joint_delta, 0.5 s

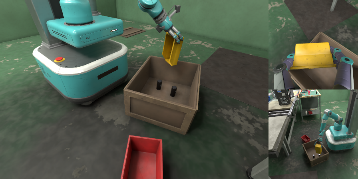R joints -28 45 120 -32 -36 112, 438 288 321, 37 58 -72, 86 -51 2, 74, tips 0 -46 122, 10 43 123, -10 43 123. Torso joints 30. Camera 734 -357 540, -51 58 -63, 75 66 0

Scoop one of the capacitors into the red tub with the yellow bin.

R547692341281432517485t500532495i500472497m500472497
